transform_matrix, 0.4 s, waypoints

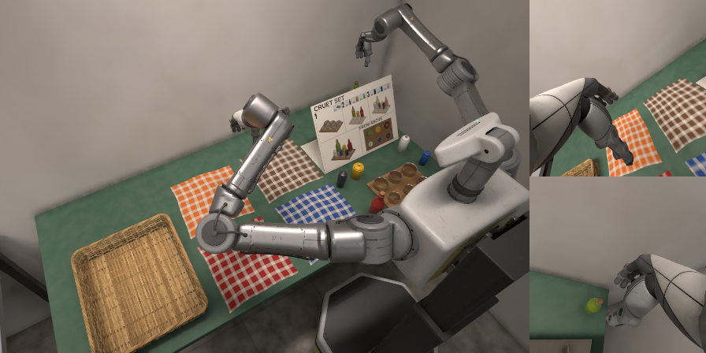R 834 -374 288, -7 3 -100, 94 -33 -7, 59, tips 12 13 134, 25 88 135, 6 89 135, -11 90 131. L 597 314 347, 0 0 -100, -100 0 0, 104, tips 9 10 133, 25 -112 135, 7 -113 135, -11 -113 131. Base. Camera -153 665 1165, 55 -30 -78, -49 -87 -1
right matrix: 0.336 0.939 -0.067 0.834 0.942 -0.335 0.028 -0.374 0.004 -0.072 -0.997 0.288; gripper: 0.059; thumb: 0.012 0.013 0.134; index: 0.025 0.088 0.135; middle: 0.006 0.089 0.135; ring: -0.011 0.090 0.131
left matrix: 0.000 -1.000 -0.002 0.597 -1.000 0.000 0.000 0.314 0.000 0.002 -1.000 0.347; gripper: 0.104; thumb: 0.009 0.010 0.133; index: 0.025 -0.112 0.135; middle: 0.007 -0.113 0.135; ring: -0.011 -0.113 0.131
base: 0.000 0.000 0.000

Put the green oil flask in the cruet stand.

right matrix: 0.344 0.937 -0.058 0.841 0.939 -0.344 0.018 -0.381 -0.003 -0.061 -0.998 0.271; gripper: 0.049; thumb: 0.013 0.018 0.134; index: 0.025 0.083 0.135; middle: 0.006 0.084 0.135; ring: -0.011 0.085 0.131
left matrix: 0.000 -1.000 -0.001 0.597 -1.000 0.000 0.000 0.314 0.000 0.001 -1.000 0.347
